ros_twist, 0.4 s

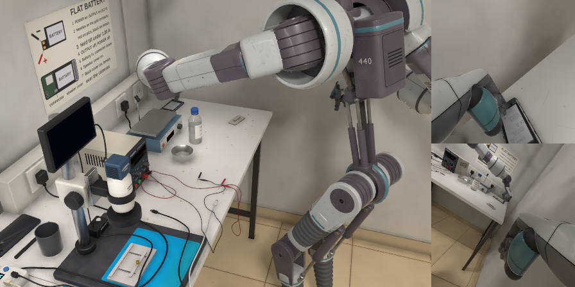R 254 -387 76, 23 13 -97, 84 47 26, 0, tips 29 54 100, 26 60 154, 8 54 93. L 869 35 26, 1 -1 -100, -37 93 -1, 0, tips 30 -55 100, 26 -58 153, 8 -55 93. Base. Camera -590 1029 872, 64 -55 -53, -65 -76 0

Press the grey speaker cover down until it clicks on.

right_twist: {linear: {x: 0.000, y: 0.000, z: 0.000}, angular: {x: 0.00, y: 0.00, z: 0.00}}
right_gripper: {position: 0.000}
right_thumb: {thumb_x: 0.000, thumb_y: 0.000, thumb_z: 0.000}
right_index: {index_x: 0.000, index_y: 0.000, index_z: 0.000}
right_middle: {middle_x: 0.000, middle_y: 0.000, middle_z: 0.000}
left_twist: {linear: {x: -0.001, y: 0.000, z: -0.013}, angular: {x: 0.00, y: 0.00, z: 0.00}}
left_gripper: {position: 0.000}
left_thumb: {thumb_x: 0.000, thumb_y: 0.000, thumb_z: 0.000}
left_index: {index_x: 0.000, index_y: -0.002, index_z: -0.001}
left_middle: {middle_x: 0.000, middle_y: 0.000, middle_z: 0.000}
cmd_vel: {linear: {x: 0.000, y: 0.000}, angular: {z: 0.000}}
